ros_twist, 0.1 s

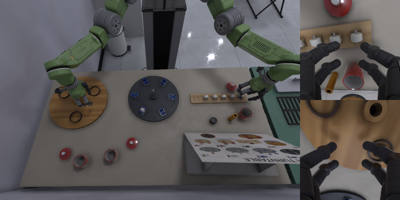R 487 -434 84, 0 0 -100, -96 -28 0, 43, tips 18 -30 147, 18 30 147, -18 29 146, -18 -30 146. L 475 414 73, -1 -10 -99, 16 98 -10, 34, tips 18 25 146, 18 -25 146, -18 -25 147, -18 25 147. Base. Camera 829 -74 774, -43 -3 -90, 0 100 -3

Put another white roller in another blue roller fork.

right_twist: {linear: {x: 0.000, y: 0.000, z: 0.000}, angular: {x: 0.00, y: 0.00, z: 0.00}}
right_gripper: {position: 0.044}
right_thumb: {thumb_x: 0.000, thumb_y: 0.000, thumb_z: 0.000}
right_index: {index_x: 0.000, index_y: 0.000, index_z: 0.000}
right_middle: {middle_x: 0.000, middle_y: 0.000, middle_z: 0.000}
right_ring: {ring_x: 0.000, ring_y: 0.000, ring_z: 0.000}
left_twist: {linear: {x: 0.009, y: 0.026, z: -0.025}, angular: {x: -0.01, y: 0.05, z: 0.38}}
left_gripper: {position: 0.034}
left_thumb: {thumb_x: 0.000, thumb_y: 0.000, thumb_z: 0.000}
left_index: {index_x: 0.000, index_y: 0.000, index_z: 0.000}
left_middle: {middle_x: 0.000, middle_y: 0.000, middle_z: 0.000}
left_ring: {ring_x: 0.000, ring_y: 0.000, ring_z: 0.000}
cmd_vel: {linear: {x: 0.000, y: 0.000}, angular: {z: 0.00}}
